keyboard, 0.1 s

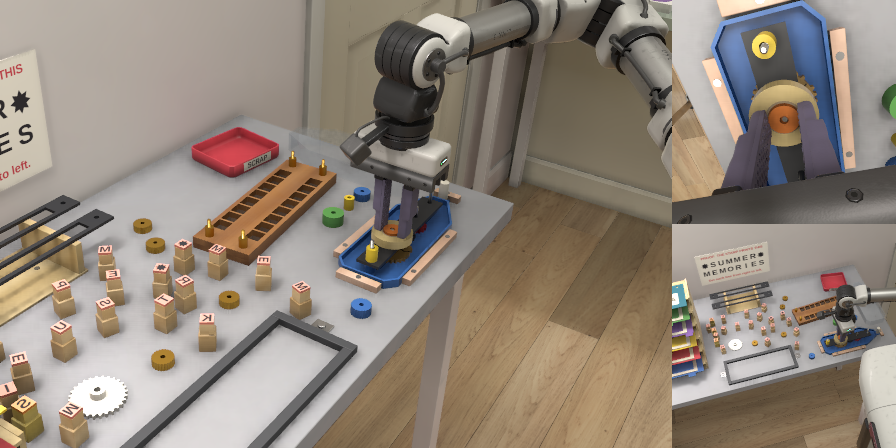R 101 555 894, 0 100 0, -86 0 52, 22. Camera 602, 3 53 85, 100 -5 0

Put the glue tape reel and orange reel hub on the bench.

> r10 x5
